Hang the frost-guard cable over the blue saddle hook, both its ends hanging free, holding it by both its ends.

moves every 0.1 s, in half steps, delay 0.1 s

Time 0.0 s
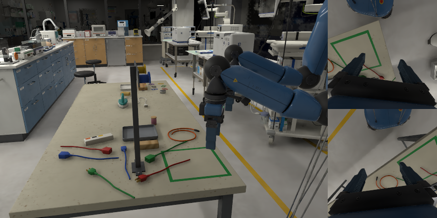C519 R572592518500600500468500405094e648557510 L538592434500600500468500405094e611557411

hold
B502497500
B506489501
B511478502
B516467503
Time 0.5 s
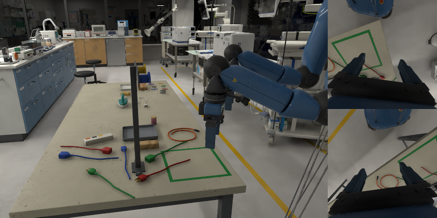C519 R572591520500600501468501405094e647557512 L538592436500600501468501405094e611557413

B521458503
B525451504
B527446504
B528444505
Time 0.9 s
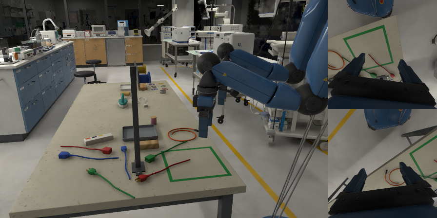C519 R568592542500600500469500405094e644557531 L535592457500600500469500405094e608557432

B528445505
B527447505
B525451504
B521458503
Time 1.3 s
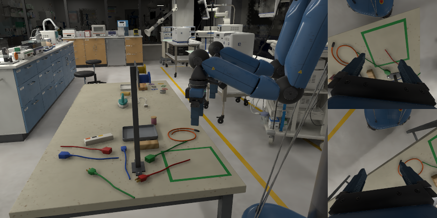C519 R562592568500600500470500404094e639557558 L531592482500600500471500404094e605557459

B517467503
B512477502
B506488501
hold
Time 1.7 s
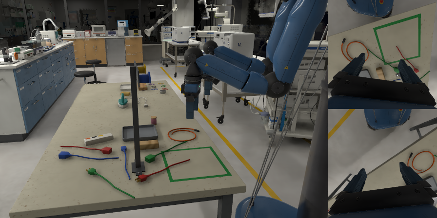C519 R559592582500600500471500404094e635557575 L528592497500600499471499404094e602557475

hold
hold
hold
hold
